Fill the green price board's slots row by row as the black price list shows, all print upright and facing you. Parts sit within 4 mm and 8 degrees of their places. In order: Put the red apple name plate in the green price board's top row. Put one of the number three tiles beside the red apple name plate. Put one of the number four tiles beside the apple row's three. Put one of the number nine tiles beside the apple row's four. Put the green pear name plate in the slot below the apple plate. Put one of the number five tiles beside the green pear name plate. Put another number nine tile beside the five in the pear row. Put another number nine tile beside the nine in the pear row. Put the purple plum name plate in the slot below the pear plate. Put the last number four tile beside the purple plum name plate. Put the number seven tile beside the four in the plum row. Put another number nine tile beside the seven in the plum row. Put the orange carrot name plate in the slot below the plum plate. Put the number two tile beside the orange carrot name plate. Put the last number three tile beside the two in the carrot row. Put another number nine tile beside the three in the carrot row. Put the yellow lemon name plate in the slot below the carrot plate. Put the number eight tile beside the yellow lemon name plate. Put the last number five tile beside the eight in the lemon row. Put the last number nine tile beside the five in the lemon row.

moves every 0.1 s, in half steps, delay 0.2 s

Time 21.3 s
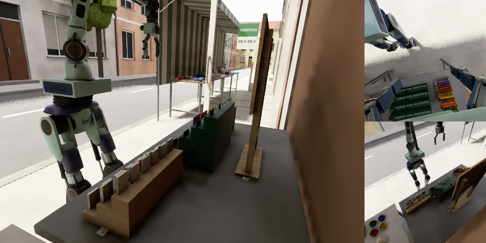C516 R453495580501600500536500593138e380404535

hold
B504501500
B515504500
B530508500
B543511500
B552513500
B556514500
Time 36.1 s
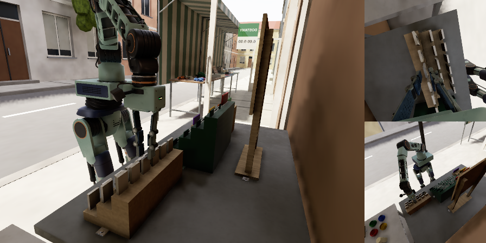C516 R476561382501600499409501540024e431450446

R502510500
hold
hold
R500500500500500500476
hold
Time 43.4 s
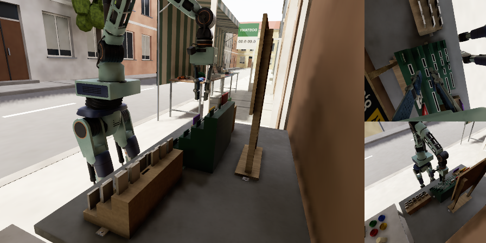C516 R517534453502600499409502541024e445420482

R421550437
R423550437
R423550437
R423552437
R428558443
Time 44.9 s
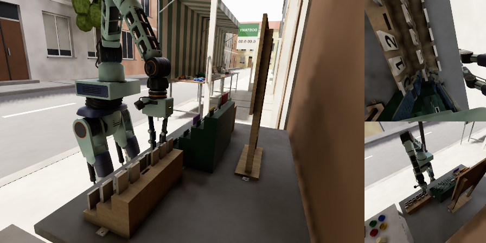C516 R480576423501600499409501541024e437436458

hold
hold
hold
R500500500500498500476
hold
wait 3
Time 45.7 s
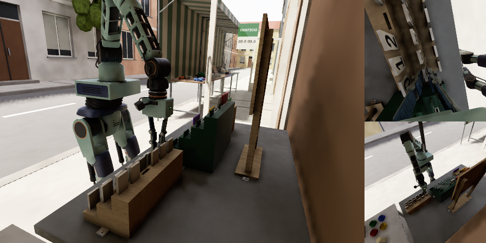C516 R480576423501600499408501540012e437437458

hold
R500488500
R500468500
R506442504
R516416511
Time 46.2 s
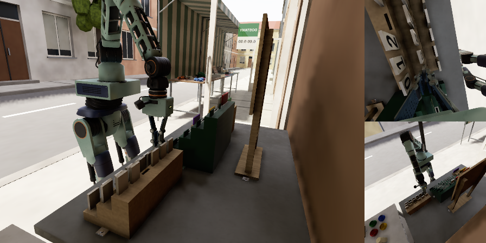C516 R480573423501600499409501540006e436435459

R527402519
R541402528
R553410534
R564418539
R572432545
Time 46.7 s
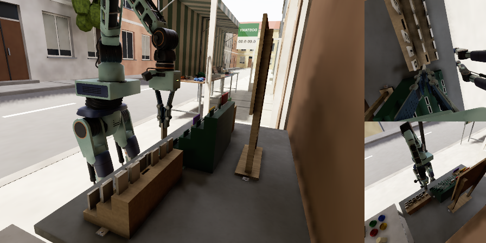C516 R489548429501600499409501540006e434423471

R582446553
R586456556
R590458556
R588458556
R588458558
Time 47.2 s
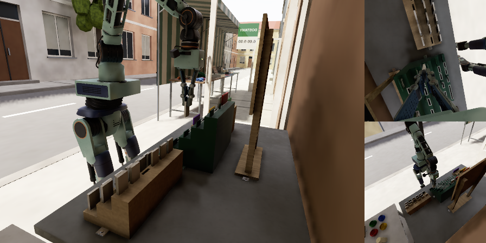C516 R511533443501600499409501541006e442421479

R586464556
R580476551
R568492543
R553508532
R533516521
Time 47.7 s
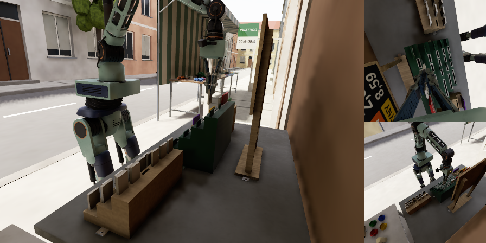C516 R531525457500600499409501541006e451424483

R516516509
R506512504
hold
R500502500
hold
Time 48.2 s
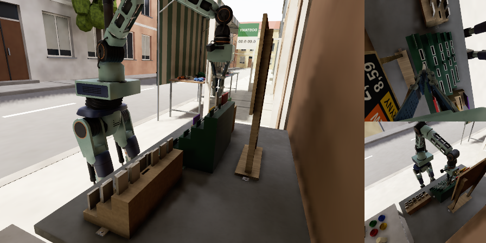C516 R538528461501600499409501540006e458428483

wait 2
R500508500
R500516498500502500500
R500522498
R500522500
R498522502
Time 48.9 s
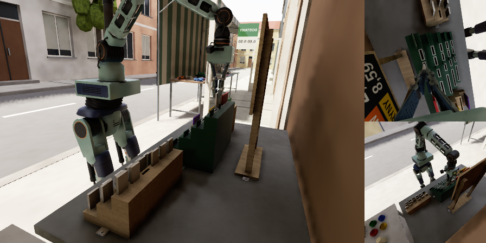C516 R538530460501600499409501541006e458428483

R498520500
R500516498
R500512500
hold
hold
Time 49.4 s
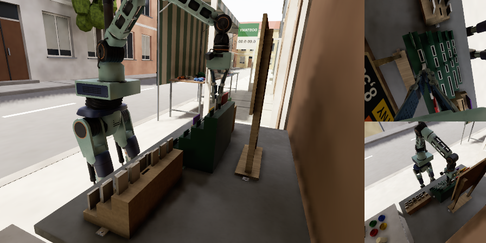C516 R538536460501600499409501541006e459430482

R502502500500500500518
hold
R500502500
hold
hold
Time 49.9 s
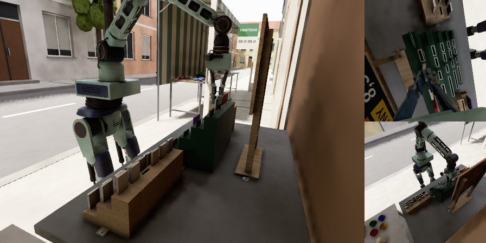C516 R538536461501600499409501541023e459430482

hold
R500488498
R500468500
R490450496
R472444489
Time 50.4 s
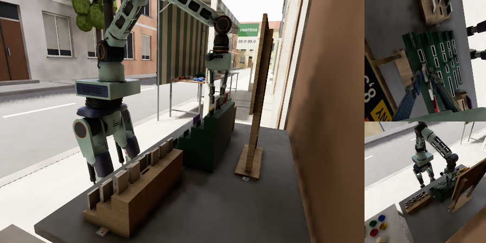C516 R538535460501600499409501541024e459430482

R449458476
R423484465
R412518460
R415548462e457490480
R421570463502500502500e467500473
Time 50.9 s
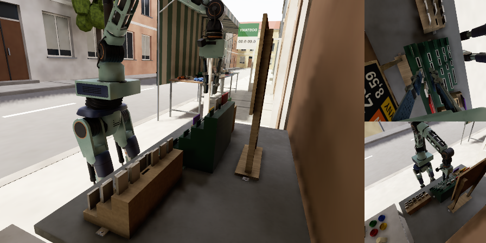C516 R525525454501600499409502541024e446420483

R423576463
R423574465
R421574465
R425572465
R423576463
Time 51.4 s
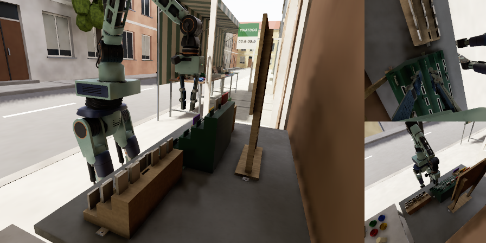C516 R505542445501600500409501541024e440421477

R423574463
R423574465
R423574465
R425574465
R433572469
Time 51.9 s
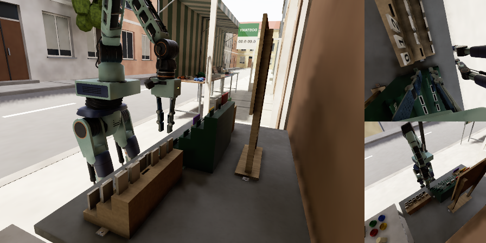C516 R482564434501600500409501541024e435428465

R453566480
R474556489
R490544494
R498530498
R500518500
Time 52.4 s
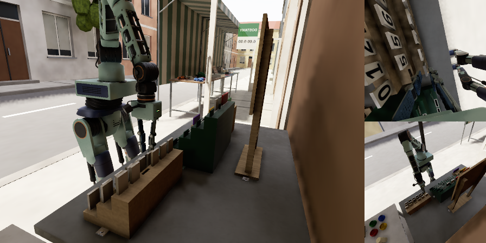C516 R469582428501600500409501541024e434437456

R500508500
hold
hold
hold
R500500500
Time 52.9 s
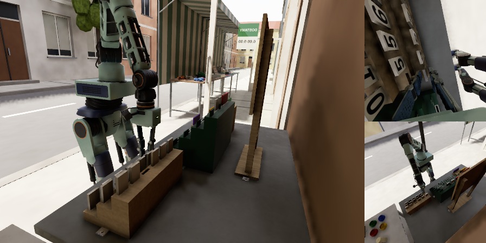C516 R469586428501600500409501541024e435439455

hold
hold
R500500500500500500476
hold
hold
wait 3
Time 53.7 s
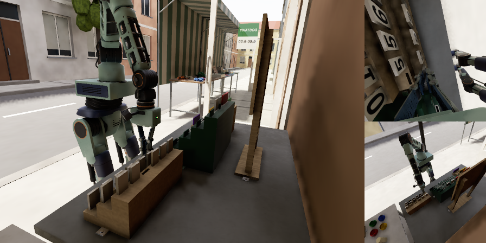C516 R469586428500600500409501541006e435439455

R500488500
R500468500
R510444504
R524422509
R543414516
